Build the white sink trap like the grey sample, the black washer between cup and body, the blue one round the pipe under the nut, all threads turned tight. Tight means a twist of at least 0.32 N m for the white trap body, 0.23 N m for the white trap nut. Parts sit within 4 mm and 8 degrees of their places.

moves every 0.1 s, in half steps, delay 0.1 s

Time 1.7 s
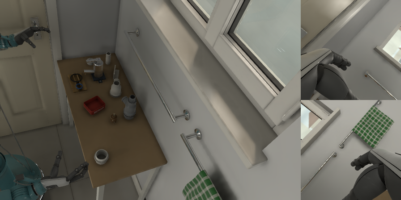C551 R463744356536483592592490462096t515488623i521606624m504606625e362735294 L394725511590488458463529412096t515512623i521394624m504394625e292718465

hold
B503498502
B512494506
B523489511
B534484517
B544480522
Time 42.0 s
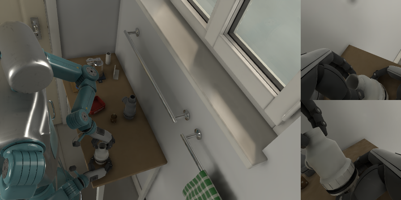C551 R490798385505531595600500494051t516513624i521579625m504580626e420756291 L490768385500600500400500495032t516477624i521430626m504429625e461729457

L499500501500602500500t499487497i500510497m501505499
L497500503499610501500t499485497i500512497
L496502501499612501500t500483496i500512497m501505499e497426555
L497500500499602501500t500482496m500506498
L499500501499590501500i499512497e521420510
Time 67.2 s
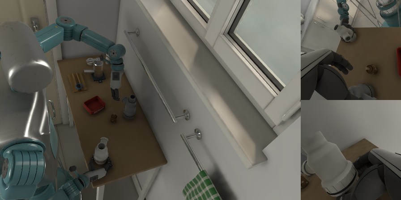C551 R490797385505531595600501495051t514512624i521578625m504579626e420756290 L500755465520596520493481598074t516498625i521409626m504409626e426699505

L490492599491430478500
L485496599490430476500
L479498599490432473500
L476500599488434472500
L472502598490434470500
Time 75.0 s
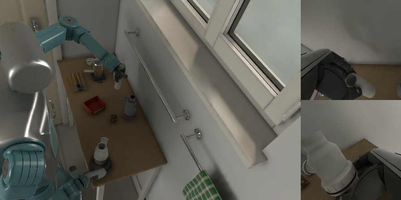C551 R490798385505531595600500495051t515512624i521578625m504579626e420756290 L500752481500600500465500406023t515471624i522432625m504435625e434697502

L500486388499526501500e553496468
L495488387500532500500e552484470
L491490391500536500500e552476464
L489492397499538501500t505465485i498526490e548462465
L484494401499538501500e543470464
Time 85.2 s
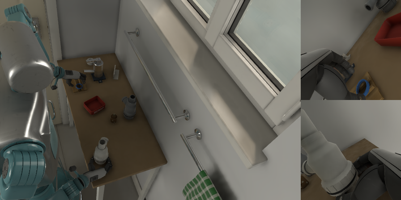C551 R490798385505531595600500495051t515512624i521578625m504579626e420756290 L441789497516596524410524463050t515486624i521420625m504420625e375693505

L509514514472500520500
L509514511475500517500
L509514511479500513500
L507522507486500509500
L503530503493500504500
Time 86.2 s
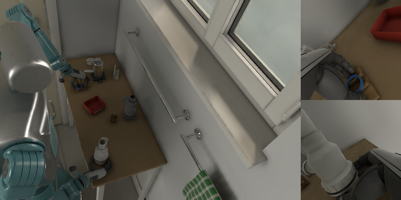C551 R490798385505531595600500495051t515512624i521578625m504579626e420756290 L443797500500600500408500461050t515486624i521420625m504420625e377693506

Lt500495500i500505500m500505500
hold
Lt500495500i500505500
Lt500496500i500505500m500505500
Lt500496500i500505500m500505500
Li500505500
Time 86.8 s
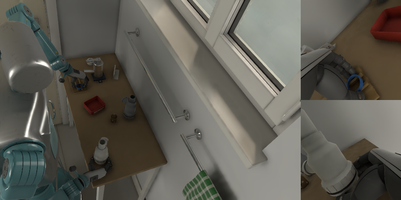C551 R490798385505531595600500495051t515512624i521578625m504579626e420756290 L443797500500600500408500461040t515481624i521426625m504425625e377693506

Lt500500501i500505500m500505500
Lt500498500i500501500m500501500
Lt501491498i500504499m500501499
Lt501483496i499507498m500502499
L504488496500502500500i499509498m500504499
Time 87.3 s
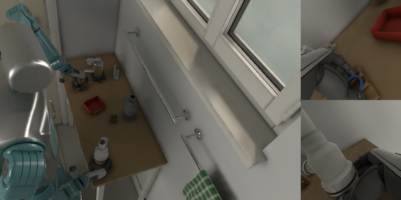C551 R490798385505531595600500495051t515512624i521578625m504579626e420756290 L443797500500600500408500461035t515480625i521429625m504429625e377693506

L510468487500506500500t501485497i499511498m500506499
L526456470500514500500m501507498
L546458447500526500500
L561464428499536501500
L565466421499540501500
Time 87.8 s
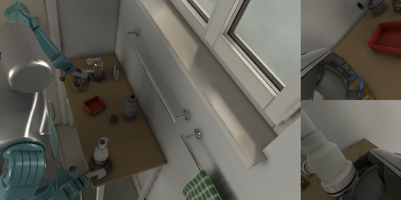C551 R490797385505531595600500495051t515512624i521578625m504579626e420756290 L449789494500600500404500470033t515478624i521430626m504429625e376691505

L565466421500540500500
L567466423500540500500
L565464421499538499500
L565464418499536499500
L561464411500534500500
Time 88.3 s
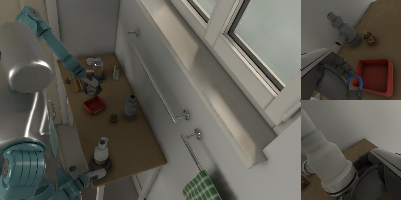C551 R490798385505531595600500495051t515512624i521578625m504579626e420756290 L466780473500600500400500505033t515478624i521430626m504429625e387697508

L558464409500528500500
L552462406499520499500
L545462405499514499500e592526489
L538462400500508500500e600524483
L534462399
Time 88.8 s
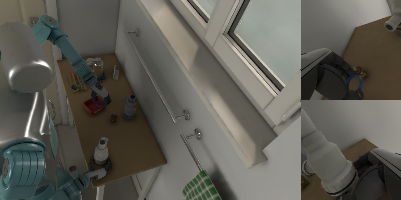C551 R490798385505531595600500495051t515512624i521578625m504579626e420756290 L480770449500600499404500528033t515478624i521430626m504430625e407706508

L528462396500494500500
L524464395500488500500
L517464394499482499500
L513464392500478500500e620526416
L510462392501476499500e620518399
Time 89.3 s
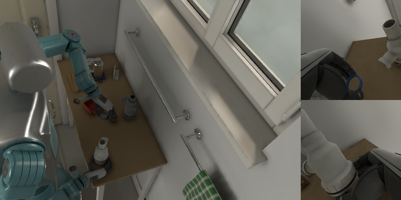C551 R490798385505531595600500495051t515512624i521578625m504579626e420756290 L487761422500600500402500522033t515478624i521430626m504430625e436714496

L510464392501476499500e610514384
L507466392500476500500e596512373
L508466394500476500500e587490370
L506482411500480500500e568472393
L503512442500488500500e539472434
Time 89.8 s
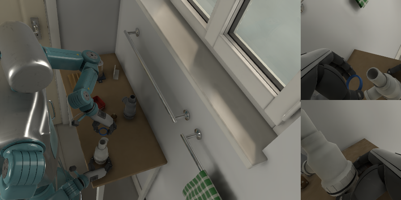C551 R490798385505531595600500495051t515512624i521578625m504579626e420756290 L490751394500600500400500500033t515478624i521430626m504430625e464717466

L501526470e517484471
L501518490e504494490
hold
hold
hold
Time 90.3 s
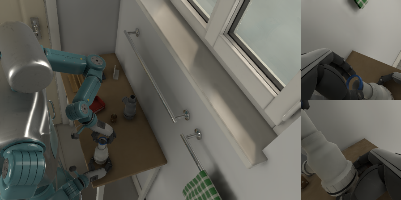C551 R490798385505531595600500495051t515512624i521578625m504579626e420756290 L490754385500600500400500494033t515478624i521430626m504430625e469713457

L497508500
L497514500
L497520500500498500500t502484497m499505499
L499524501
Rm500486496 L499530501
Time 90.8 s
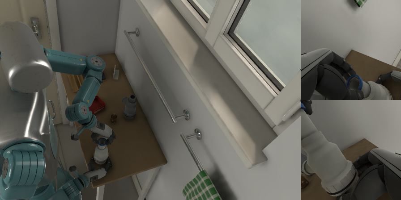C551 R490798385505531595600500495051t515512624i521578625m504579626e420756290 L490757385500600500400500494033t515478624i521430626m504429625e469714457

L499534501
L500536500
L500534500
L499522501
hold
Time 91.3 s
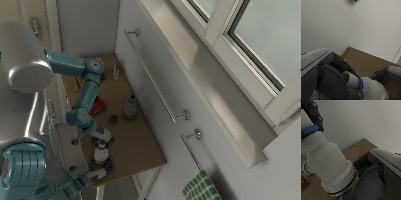C551 R490797385505531595600500495051t515512624i521578625m504579625e420756290 L489766386500600500400500494033t515478624i521430626m503429625e467719458

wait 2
Lt501492499i500505499m500503500
Lt500501500i500501500m500501500
Li500499500m500499500
Lt500501500i500498500m500498500
Lt500501500i500498500m500497500
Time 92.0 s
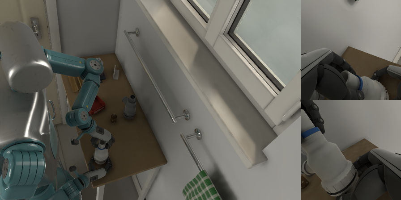C551 R490797385505531595600500495051t515512624i521578625m504579625e420756290 L489766386500600500400500494036t515480625i521429626m503429626e466719458

Lt500502500i500497500m500497500
Lt500508500i500492500m500492500
Li500492500m501493500
hold
Lt500502500
hold
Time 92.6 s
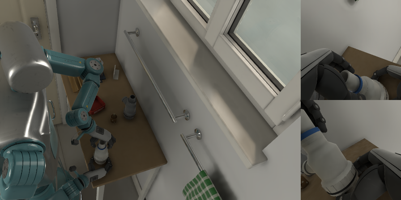C551 R490797385505531595600500495051t515512624i521578625m504579625e420756290 L489766386500600500400500494052t515487625i521420626m504420626e466719458

hold
L500486500e506486500
L500462500
L503438511501502499500
L508422532501502496500
L512430562503502491500
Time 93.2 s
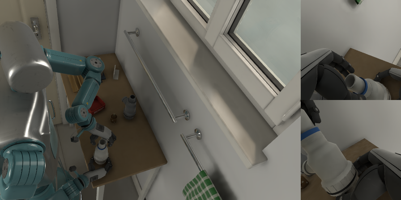C551 R490797385505531595600500495051t515512624i521578625m504579625e420756290 L489759386500600500400500494053t515487625i521419626m504419626e468715458

L514458589504504487500e469462590
L517480606504504484500e448468608
L519486613504504484500e431472611
L519488613504504484500e417476606
L520488611504504484500e404476599
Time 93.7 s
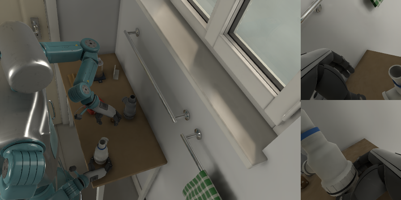C551 R490797385505531595600500495051t515512624i521578625m504579625e420756290 L494748409512599503401512497053t515487625i521419626m504419626e458706481

L517490611504506484500e394476589
L516490613504506487500
L512492614504504490500
L509492614504504493500
L503494615503506497500
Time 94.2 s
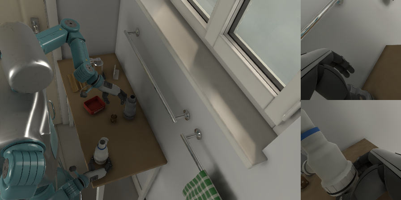C551 R490797385505531595600500495051t515512624i521578625m504579625e420756290 L499745439524597505403524503053t515487625i521419626m504419626e430700503

L499494616501506499500
L495496615501506501500
L492496615501506504500
L489498615500506508500
L485500613500508511500
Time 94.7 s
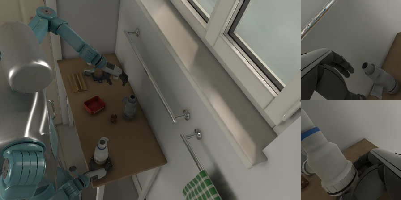C551 R490797385505531595600500495051t515512624i521578625m504579625e420756290 L498744469524597506403524509053t515487625i521419626m504419626e403694510

L480502612502508513500
L476504611502506513500
L471506611500502514500
L465510608499500513500
L459514605499496513500
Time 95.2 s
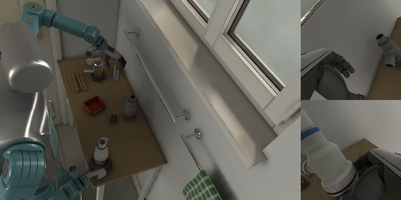C551 R490797385505531595600500495051t515512624i521578625m504579625e420756290 L492745499514599505402513513053t515487625i521419626m504419626e391691509

L455518601499492510500
L449522598499486510500
L443526596499482507500
L439530591497478506500
L435534587497474506500
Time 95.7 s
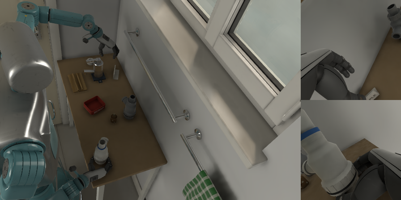C551 R490797385505531595600500495051t515512624i521578625m504579625e420756290 L479749525505600503400505504053t515487625i521419626m504419626e385691508

L433534586499472504500
L429536585497470503500
L429542582497470503500
L433550577497472503500
L444564566499476501500
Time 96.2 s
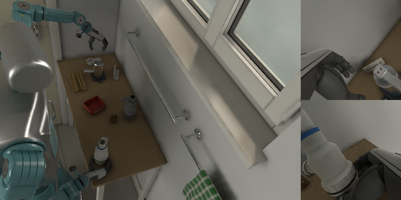C551 R490797385505531595600500495051t515512624i521578625m504579625e420756290 L461759548501600501402501478053t515487625i521419626m504419626e380690507

L458584549499482501500
L474588530500488500500
L486574514
L496548504501498501500
L500522500
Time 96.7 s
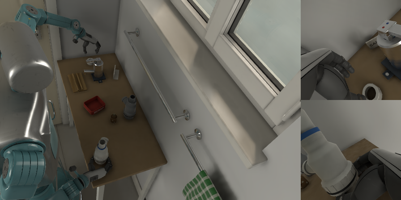C551 R490797385505531595600500495051t515512624i521578625m504579625e420756290 L451778559501600499406500465053t515487625i521419626m504419626e385695508

hold
L500500500
hold
L501504501t500502500i500498500m500498500
L501524501t500504500i500496500m500496500
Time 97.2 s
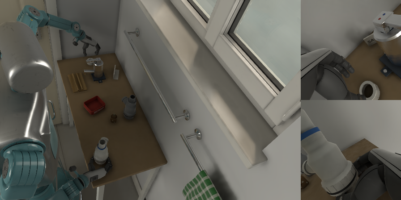C551 R490797385505531595600500495051t515512624i521578625m504579625e420756290 L451781559500600500407500464053t515487625i521419626m504419626e387696508

L500546500
L500558500
L500558500
L501552501
L500544500
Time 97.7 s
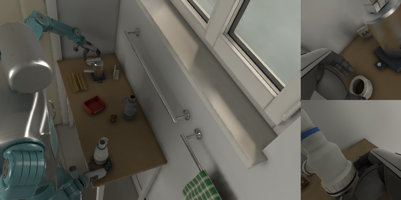C551 R490797385505531595600500495051t515512624i521578625m504579625e420756290 L451794559500600500406500465060t515491625i521415626m504416626e392702508

L500526500
hold
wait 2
Lt500495500i500504500m500505500
hold
Lt500495500m500506500
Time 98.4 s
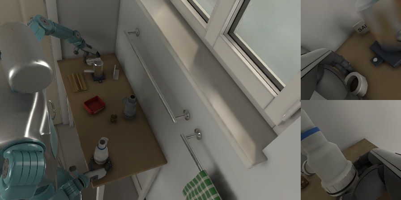C551 R490797385505531595600500495051t515512624i521578625m504579625e420756290 L451798559500600500407500465059t515490625i521416626m504416626e395706508

Lt500496500i500504500m500506500
Lt500496500i500505500m500506500
Lm500506500
Lt500496500i500506500m500506500
Lt500501500i500506500m500501500
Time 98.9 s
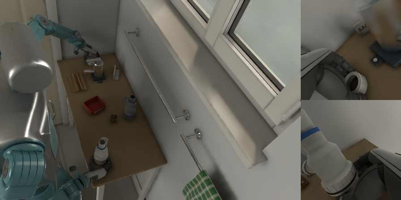C551 R490797385505531595600500495051t515512624i521578625m504579625e420756290 L451798559500600500407500465046t515484625i521423626m504425626e395706508

Li500506499m500500499
Lt500494499i500503499m500503499
Lt501484497i500507498m500506498
Lt502477496i500510498m500508498
L500488500t502478496i500512498e487496499
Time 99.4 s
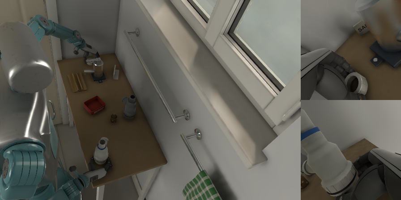C551 R490797385505531595600500495051t515512624i521578625m504579625e420756290 L451798559500600500407500465043t515485624i521426625m504427625e395706508

L500464500500502500500t501479496i499513497m501509498e475482500
L499432501
Rt501541488i500475494 L500404500500504500500
L500388497500506500500
L501380496499508499500
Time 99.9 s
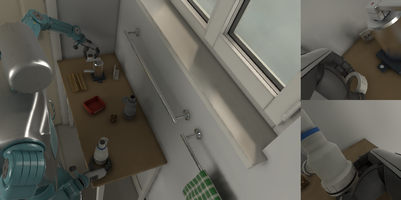C551 R490797385505531595600500495051t515512624i521578625m504579625e420756290 L451785559500600500406500466041t516483624i521427625m504427626e388699508

L505382483499514499500
L514390460500526500500
L523412433500540500500
L533442409499552501500
L538470392499560501500
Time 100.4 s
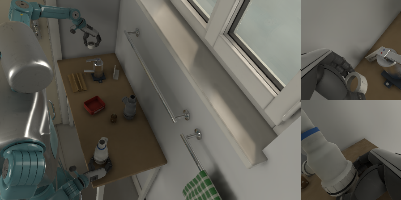C551 R490797385505531595600500495051t514512624i521578625m504579625e420756290 L454757551500600501401500484041t516484624i521427625m504427626e378688506

L542488385497562500500
L542496382499562499500
L542500382499564499500
L542500382497564500500
L542500382497562500500
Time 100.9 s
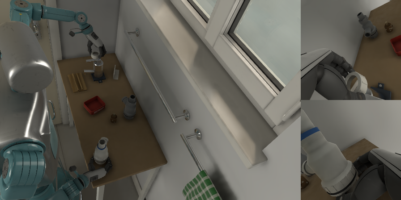C551 R490797385505531595600500495051t514512624i521578625m504579625e420756290 L464752522500600501408500539041t516484624i521427625m504427626e379688507

L539498382500558500500t500482497i500510498m500508497
L536498382500552500500t500484498i500509499m500507498
L536498382499542501500t500485498i500508499
L534498382497532500500e554518505
L531498379499522499500e550510503
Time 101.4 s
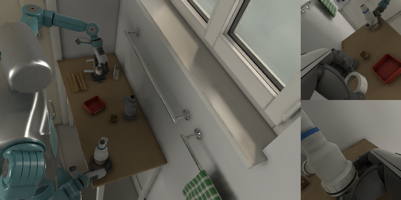C551 R490797385505531595600500495051t514512624i521578625m504579625e420756290 L474752491500600501437499578042t515484625i522427626m504428625e392695509

L528498379500512500500
L525498379500502500500
L524498381499492499500
L521498378499480499500
L518498378497470500500t500483497i499509498m501507498
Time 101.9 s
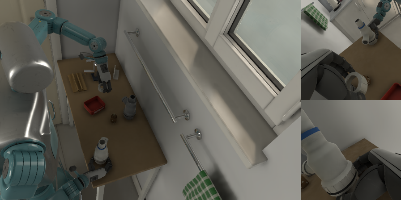C551 R490797385505531595600501495051t514512624i521578625m504579625e420756290 L481751460500600501444499583042t515484625i522427626m504428625e405698509

L515496378499462501500t501481497i499510498
L514498377500456500500t501479496i499512497m501508497
L514498377499450499500
L515496378499448499500m500509497
Rt503541488 L515496378499448499500t501478496
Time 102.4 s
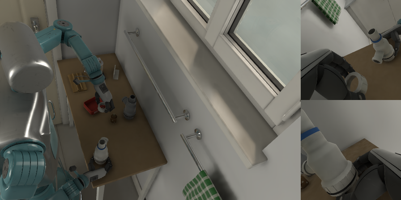C551 R490797385505531595600500495051t514512624i521578625m504579625e420756290 L485751427499600501420499559041t515484625i521427625m504428625e427706503

L517496377499450499500e637542385
L515496378499452499500e630522369
L514496382499454499500e611512357
L510502401499460499500e577514372
L506510431500472500500
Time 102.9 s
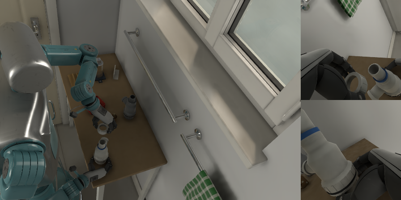C551 R490798385505531595600500495051t515512624i521578625m504579625e420756290 L489750396500600500402500519041t515484625i521427625m504428625e461715473

L502512463500484500500
L501508484
hold
hold
hold
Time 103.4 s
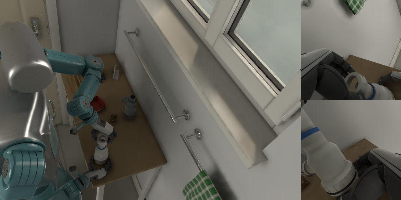C551 R490798385505531595600500495051t515512624i521578625m504579625e420756290 L490752386500600500400500505041t515484625i521427625m504428625e467717459

L499506501
L497512500
L497518500
L497520500
L499524501
L500528500
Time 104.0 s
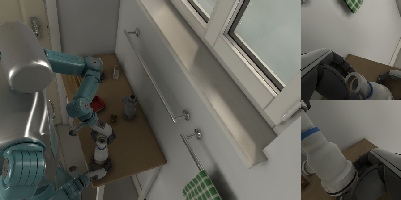C551 R490798385505531595600500495051t515512624i521578625m504579625e420756290 L489755386500600500400500505041t515484625i521427625m504428625e466719460

L500532500
L500532500
L499532501
L500530500
L500520500
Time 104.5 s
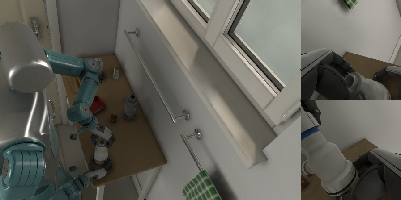C551 R490797385505531595600500495051t515512624i521578625m504579625e420756290 L489763386500600500400500505041t515484625i521427625m504428625e463723461

hold
hold
L499504501500506500500t501479496i499511498m501508498
L499504501500514500500e502488513
L499504501500526500500t501480496
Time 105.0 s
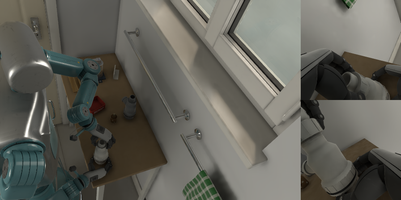C551 R490798385505531595600500495051t515512624i521578625m504579625e420756290 L490765386500600500400500508041t515484625i521427625m504428625e463724461

L497504500500540500500
L497504500501560501500
L497504500501580501500
L496504501501598501500t500482497i499511498e488442558
L496504501499606501500
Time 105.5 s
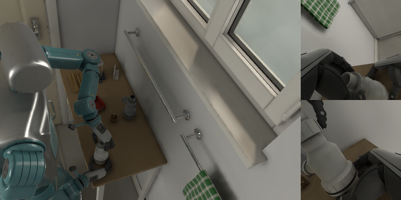C551 R490798385505531595600500495051t515512624i521578625m504579625e420756290 L489765386500600501417500556041t516483624i521427625m504427625e461717471

L496504501499600501500e509420525
L497504503499588501500
L500502503499580501500
L500502503499578501500
L501502501500578500500e511524474
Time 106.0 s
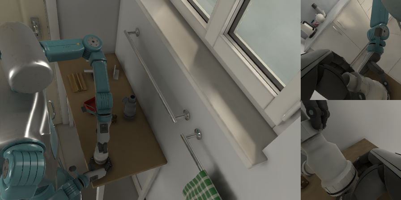C551 R490797385505531595600500495051t515512624i521578625m504579625e420757290 L489765386500600500484500599041t516484624i520427625m504428625e463700476

L500502500500584500500e511552463
L499500501500598500500
L499500501500610503500
L501500501501614501500
L500500500500616500500
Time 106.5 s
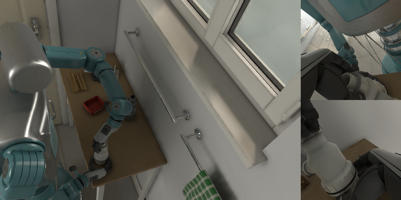C551 R490798385505531595600500495051t515512624i521578625m504579625e420756290 L489765387500600500563500577041t516484624i520427625m504428625e468708464

L501500501500616500500e531486396
L501498501500608500500
R500500500 L501498501501592501500
L500498500501568501500
L500498500500538500500
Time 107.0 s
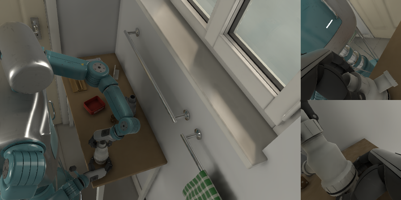C551 R490798385505531595600500495051t515512624i521578625m504579625e420757290 L489765387500600500600500496041t516484624i520427625m504427625e475706440

hold
Lt499482497i500511498
hold
Lt499484497i500510498m501507498
L501500499500496500500t499493499i500504499m500503499
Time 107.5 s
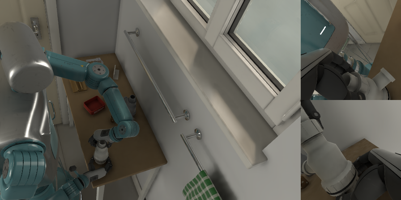C551 R490797385505531595600500495051t515512624i521578625m504579625e420757290 L489765387500600500599500486041t515484624i521427625m504427625e475705437

L500500500500492500500t501500500i499500500m499500500
L500500500500486500500t500501500i499499500m500499500e500494508
L499500499500478500500t501502500i499498500m500498500
L500500500500460500500t501502500i500498500m501498500
L499500501500440500500t501504500i500496500m500496500
